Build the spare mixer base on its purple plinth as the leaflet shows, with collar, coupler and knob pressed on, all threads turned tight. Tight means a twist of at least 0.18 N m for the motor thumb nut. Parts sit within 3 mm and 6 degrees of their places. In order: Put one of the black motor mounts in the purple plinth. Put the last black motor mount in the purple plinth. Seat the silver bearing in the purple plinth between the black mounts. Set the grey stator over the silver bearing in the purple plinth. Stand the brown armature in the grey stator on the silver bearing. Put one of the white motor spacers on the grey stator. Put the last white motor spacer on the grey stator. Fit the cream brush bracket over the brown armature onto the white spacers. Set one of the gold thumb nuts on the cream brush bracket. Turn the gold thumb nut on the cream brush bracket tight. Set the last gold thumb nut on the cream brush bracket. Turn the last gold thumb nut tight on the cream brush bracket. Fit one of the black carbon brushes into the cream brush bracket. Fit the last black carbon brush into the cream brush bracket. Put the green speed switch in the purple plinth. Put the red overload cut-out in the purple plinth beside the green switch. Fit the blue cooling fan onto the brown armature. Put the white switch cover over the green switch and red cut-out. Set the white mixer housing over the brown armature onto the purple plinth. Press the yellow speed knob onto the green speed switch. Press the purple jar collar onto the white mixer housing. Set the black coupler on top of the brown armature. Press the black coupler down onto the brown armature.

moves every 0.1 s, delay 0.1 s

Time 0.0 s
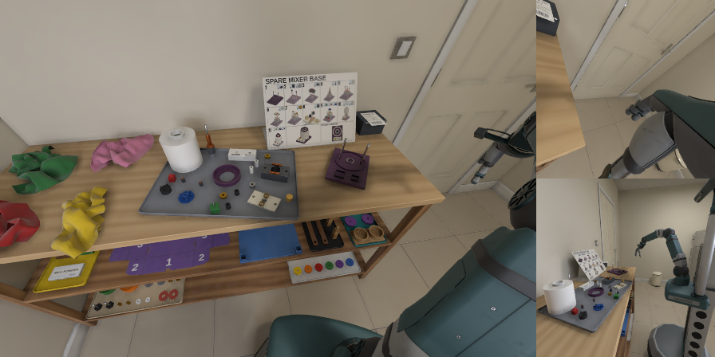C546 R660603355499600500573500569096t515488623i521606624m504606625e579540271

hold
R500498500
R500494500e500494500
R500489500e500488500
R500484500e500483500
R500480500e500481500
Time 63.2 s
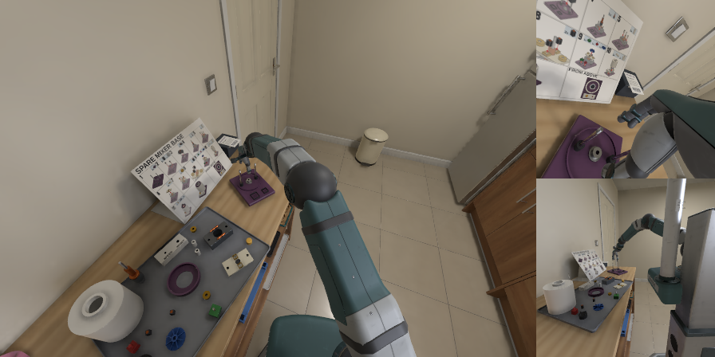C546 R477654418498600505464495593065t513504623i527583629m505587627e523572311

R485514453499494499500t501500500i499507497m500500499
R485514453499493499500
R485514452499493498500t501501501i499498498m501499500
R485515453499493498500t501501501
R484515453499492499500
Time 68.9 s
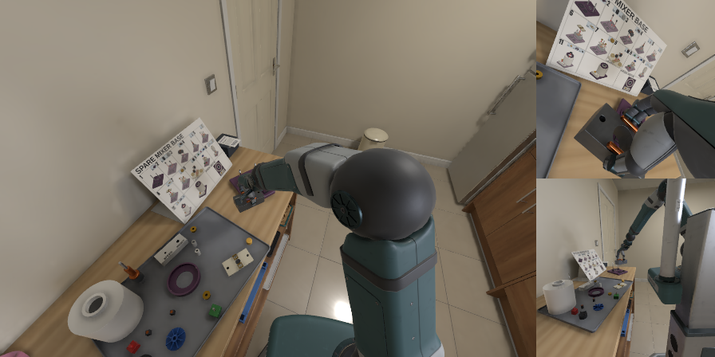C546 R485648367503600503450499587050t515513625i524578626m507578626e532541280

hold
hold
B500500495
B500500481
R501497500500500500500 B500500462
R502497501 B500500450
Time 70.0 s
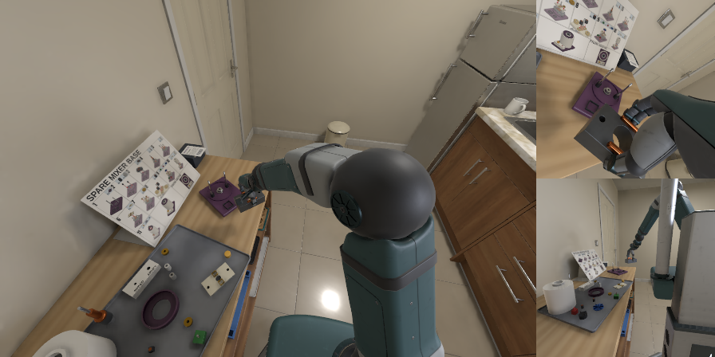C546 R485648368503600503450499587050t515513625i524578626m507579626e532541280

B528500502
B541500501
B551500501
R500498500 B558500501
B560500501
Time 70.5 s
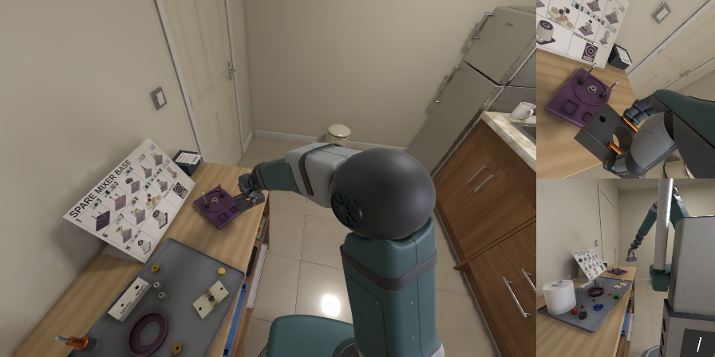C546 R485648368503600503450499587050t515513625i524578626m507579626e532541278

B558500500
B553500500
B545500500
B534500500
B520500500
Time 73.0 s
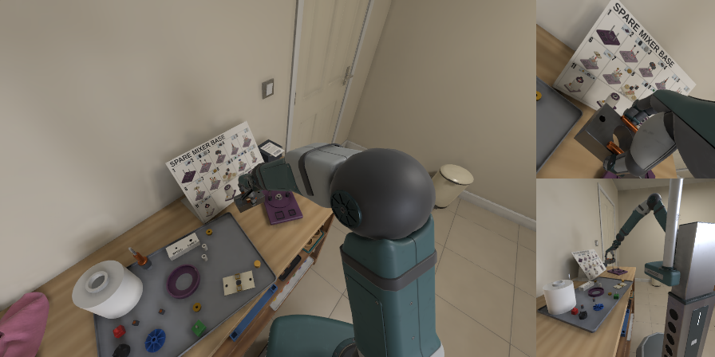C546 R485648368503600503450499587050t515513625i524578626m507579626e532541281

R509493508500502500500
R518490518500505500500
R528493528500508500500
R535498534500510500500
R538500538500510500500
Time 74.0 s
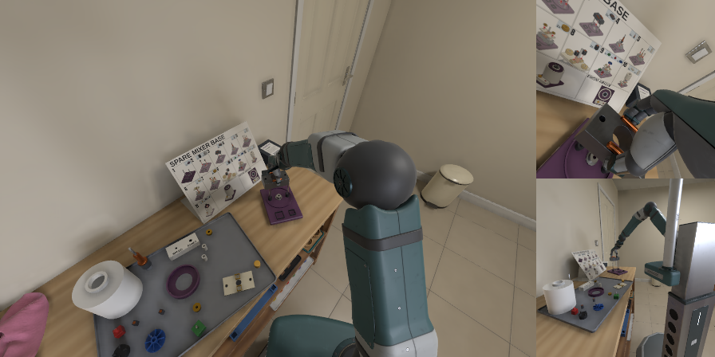C546 R512649395503600501473500596050t515513625i524578626m507579626e538548294

R511498509
R504497503500501500500
hold
R501497499
hold
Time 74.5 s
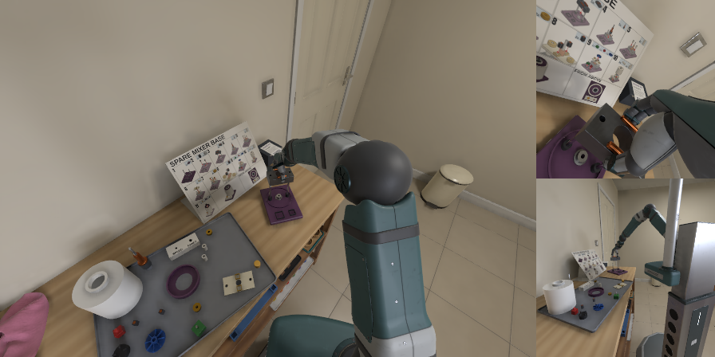C546 R516649399503600501476500597050t515513625i524578626m507579626e540551297

R501499499
R500501500
R500503500
R500503499501499500500
R500502499
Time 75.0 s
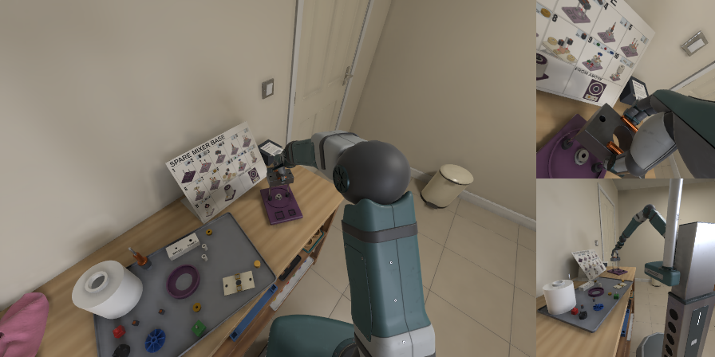C546 R516651399503600501476500597050t515513625i524578626m507579626e540551298

R500501499
R500502499500500500500
R501502499
R501502499
R500502500
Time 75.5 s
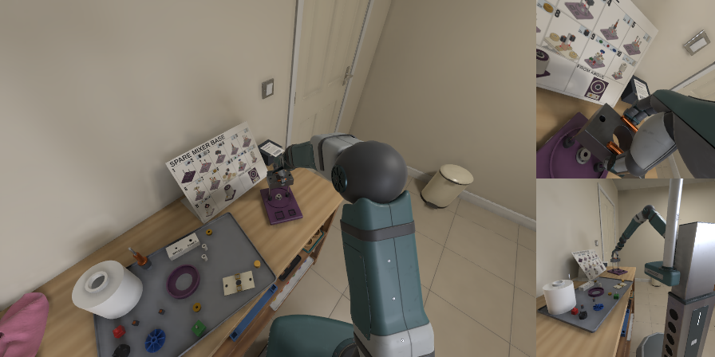C546 R516654399503600502476499597050t515513625i524578626m507579626e540552299

R500502500
R500502500
R501500499
hold
hold
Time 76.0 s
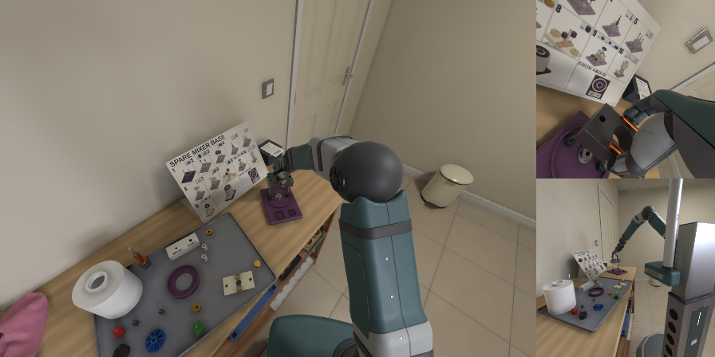C546 R516656399503600502476499597050t515513625i524578626m507579626e539553300

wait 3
R500496499
hold
R500496499
hold
hold
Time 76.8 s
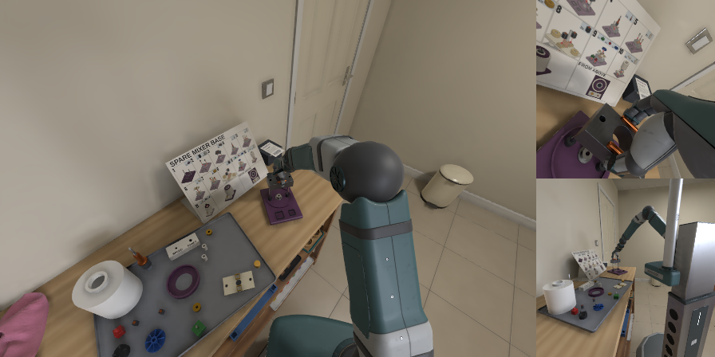C546 R516656399503600502476499597050t515513625i524578626m507579626e539553300

R500506499
R501516499
R501522499
R501525500
R500524499
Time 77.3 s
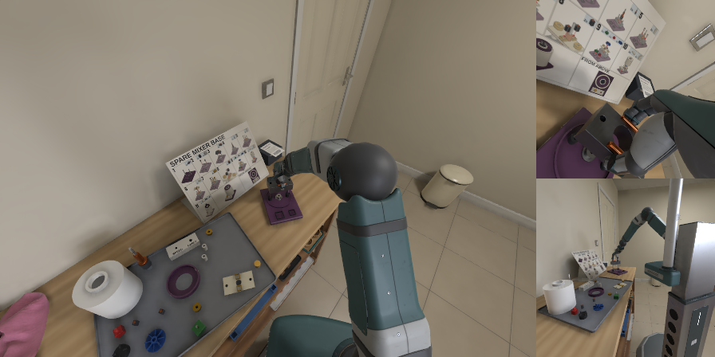C546 R516663399503600502476499597050t515513625i524578626m507579626e539555303

R500522499
R500518499
R501513499
R501506499
hold
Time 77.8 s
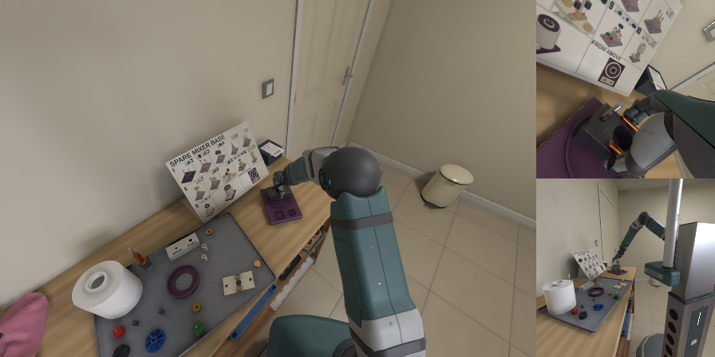C546 R516675399503600502476499597050t515513625i524578626m507579626e538561308

hold
hold
R500499500t502521497i499489499m499490498
Rt501507499i500496499m500496499
Rt500499500i500501500m500501500
Rt500497500i500503500m500503500
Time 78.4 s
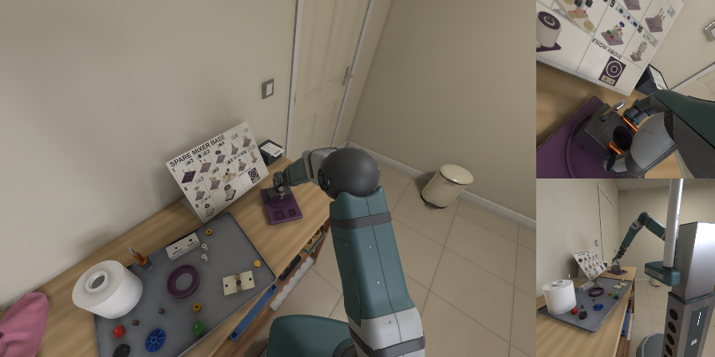C546 R516676399503600502476499597052t515512625i524579625m507579626e538562309

Rt500496500i500505500m500505500
Rt500496500i500506500m500506500
Rt500498500i500503500m500503500
hold
Rt500501500
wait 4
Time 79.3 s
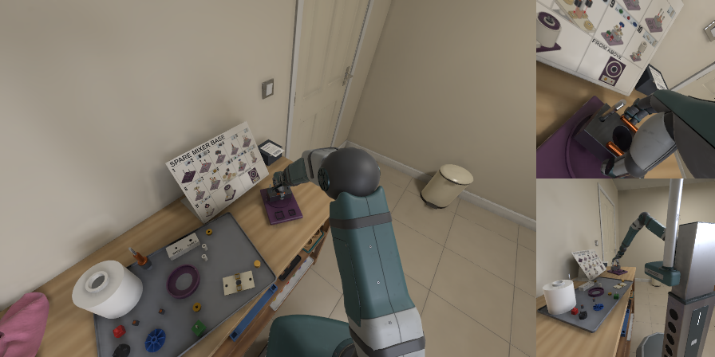C546 R516675399503600502476499597062t515508625i524585626m507585626e538562309

R500501500
hold
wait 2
R500490500
R500481500
R500477499
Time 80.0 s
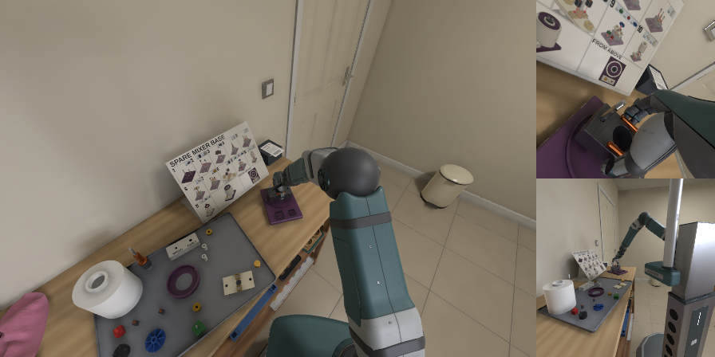C546 R516674399503600502476499597062t515508625i524585626m507585626e538561308

R500478499
R500486500
hold
hold
hold
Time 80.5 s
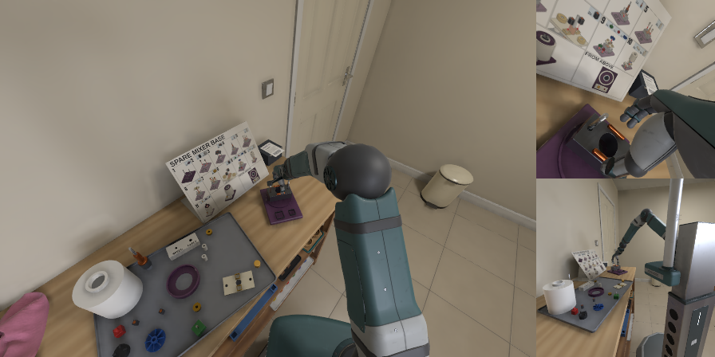C546 R516666399503600502476499597062t515508625i524585626m507585626e538557304

R497486498t500511500i499489500m500488500
R491474494500498500500
R478473485500496500500t500511500i500488500m500488500
R465480477500493500500t500503500i500494500
R457488472500491500500t500503500i500496500
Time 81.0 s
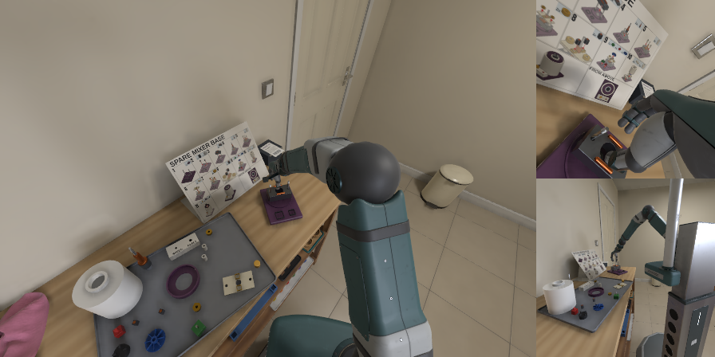C546 R509656395503600502471499596037t515520625i524572626m507572626e537552299

R454493471500491501500t500504500
R454496470500491501500t500504499i500497499m500498499
R454497470500491501500i500499500m500500499
R453496470500490501500t500501500
R452496469499490500500i500501500
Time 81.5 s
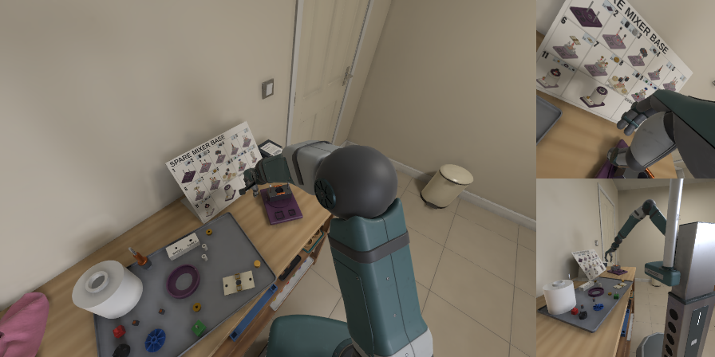C546 R488653381502600503457498590030t515524624i524569625m507569625e530548291

R453496469499490500500
R453496470500490501500
R453496470500490501500
R453496469500490501500
R454497469500491501500
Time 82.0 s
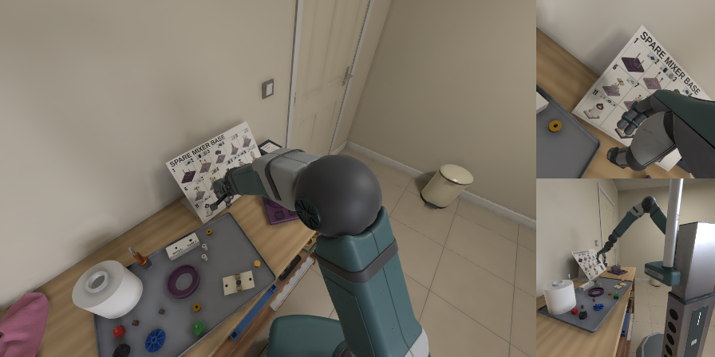C546 R463651365501600503440498580031t515524625i524570625m507570625e523546284

R454496469499491501500
R453496469499491501500
R453497469500490501500
R453497469500490501500
R454496469500491501500
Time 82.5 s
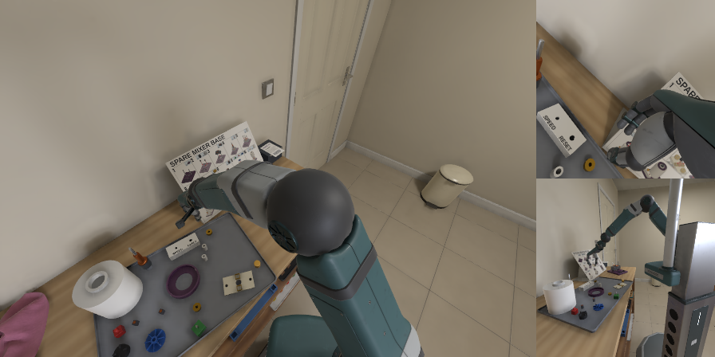C546 R435649347499600503426498567031t515524625i524570625m507570625e514548280

R454496469500491501500
R454496469500491501500
R454496469499492501500
R454497469499492501500
R456497470500492501500
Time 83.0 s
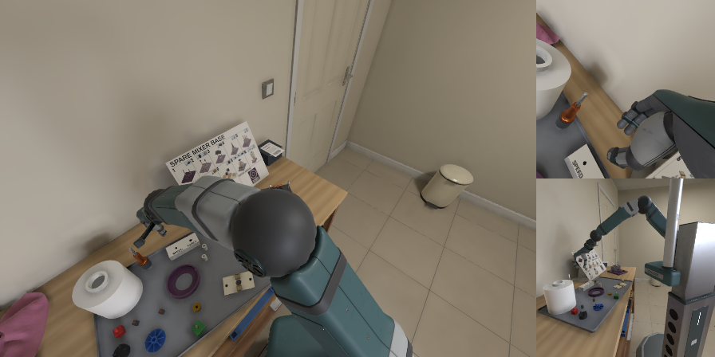C546 R411647332498600502416497554031t515524625i524570625m507570625e504552276

R460499473500493501500
R469503479500495501500
R479507485500497501500
R490506491
hold
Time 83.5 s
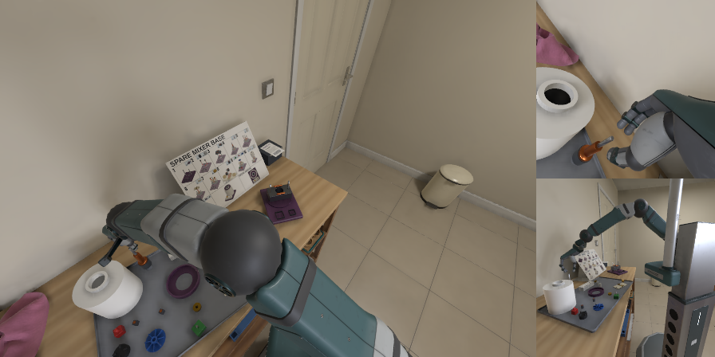C546 R394649321497600502411496546031t515524625i524570625m507570625e494559273

R500500499500500500500
hold
hold
R500512500
R499524500
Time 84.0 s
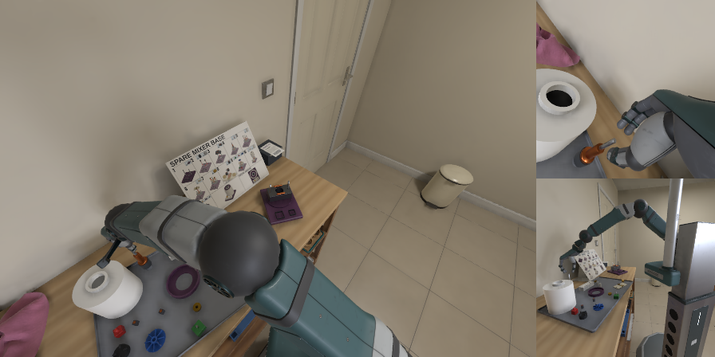C546 R393649320497600502411496545031t515524625i524570625m507570625e494560273

R498531500
R499531500
R500526500
R500519500
R500511500
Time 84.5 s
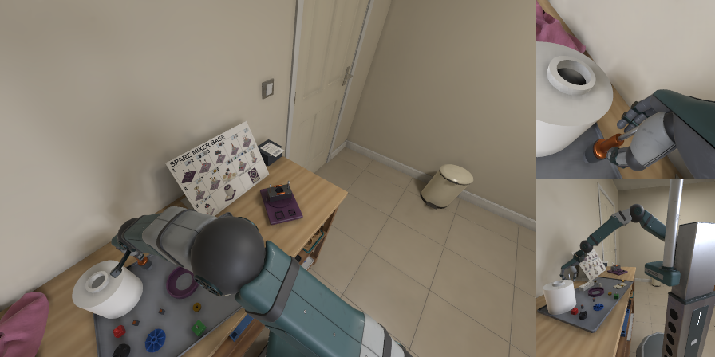C546 R393665320497600502411497545031t515524625i524570625m507570625e489566276

hold
hold
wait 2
Rt500506500i500496500m500496500
hold
Rt500506500i500495500m500496500
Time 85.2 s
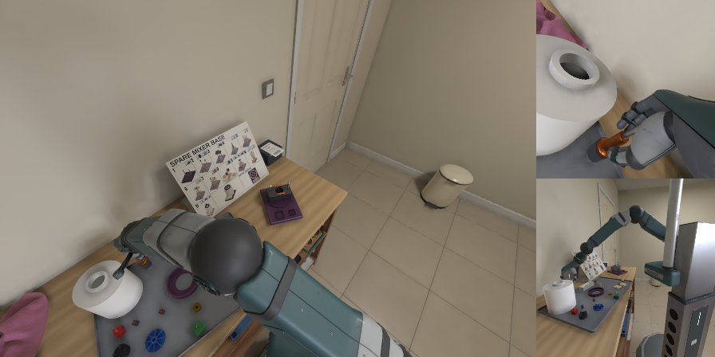C546 R393666320497600502411496545029t515525625i524569625m507569625e488567276

Rt500505500i500495500m500496500
Rt500504500i500495500m500496500
Rt499505500i500495500m500496500
Rt499505500i500495500m500496500
Rt500500499i500499500m500496501
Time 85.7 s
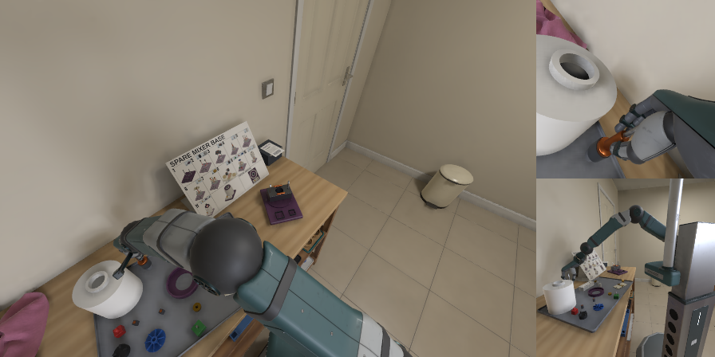C546 R393666320497600502411496545014t515533625i524561626m507562625e488567276

Rt501504498i500498499m500499499
Rt501511496i499496498m500497498
Rt501516495i499493498m499496497
Rm499495498
hold
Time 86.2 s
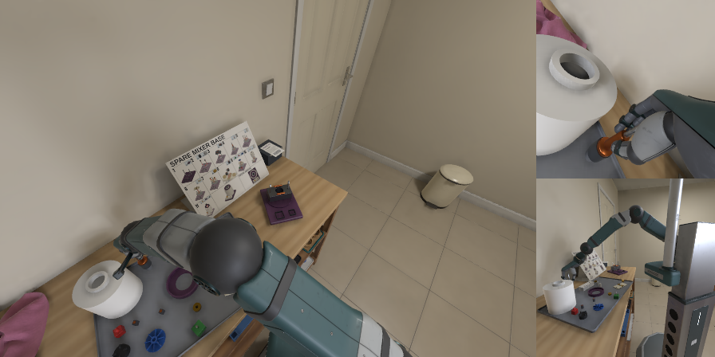C546 R393666320497600502411496545010t515535624i524560625m506561625e488567276

Rt502513496m500494497
Ri498493497
Rt502514496
hold
R500497500i498492497
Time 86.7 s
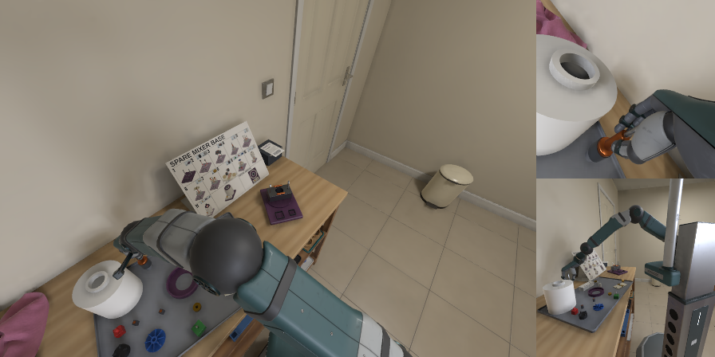C546 R393666320497600502411497545010t515536624i524560625m506561625e488567276

R500485500t502514495m500493497
R502471501
R510462506500502500500
R521462512500503500500
R532470520500505500500
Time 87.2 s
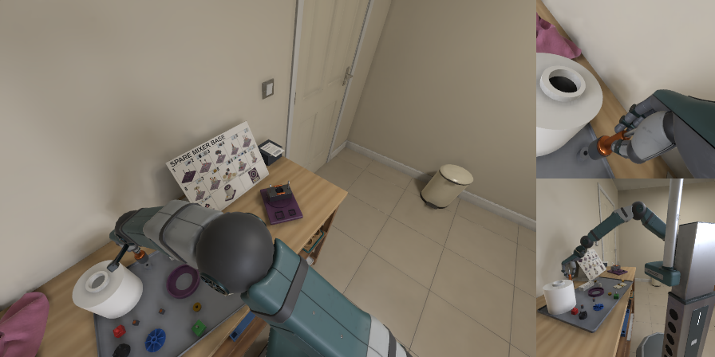C546 R395657321497600501411497546010t515536624i524560625m506561625e492562275

R541480526500507500500
R544487529500508500500
R545490529500509500500
R546490529500509500500
R546490530500509500500
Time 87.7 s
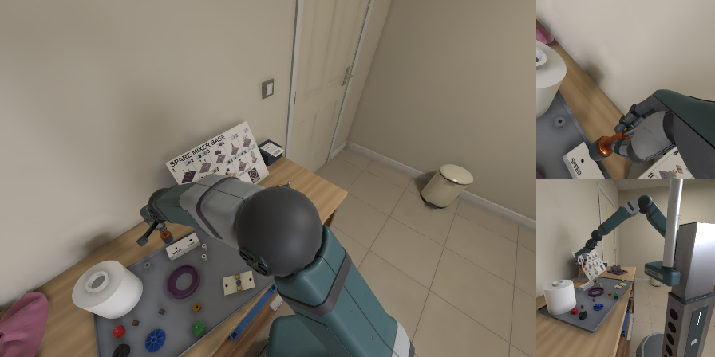C546 R418646336497600502419496559010t515536624i524560625m506561625e506551276

R546490530501509500500
R546490530501509500500
R546489529500509500500
R546489529500510499500
R546489530500510500500
